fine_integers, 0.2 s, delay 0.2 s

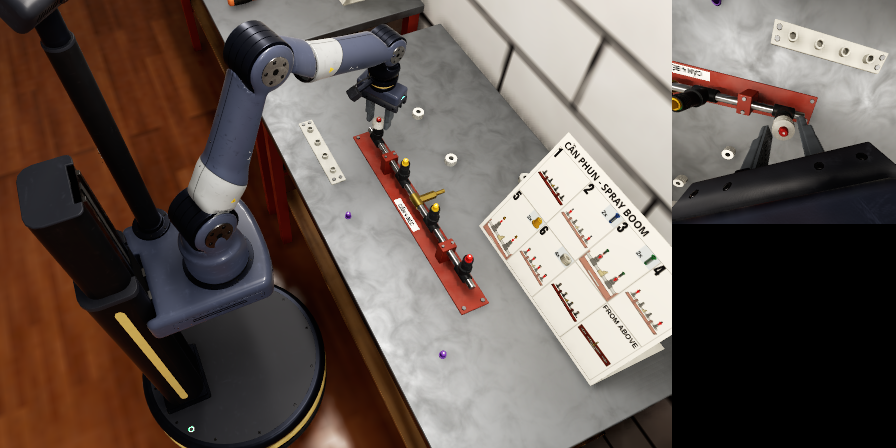R 533 140 121, 0 0 -100, -52 85 0, 38. Base. Camera 57 -695 1130, 22 50 -84, 92 -40 0
53342,13987,12111,-8504,30239,56,3777,0,0,0

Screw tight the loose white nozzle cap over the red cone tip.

53309,13993,12120,-21528,22853,-12,3776,7,-15,-4
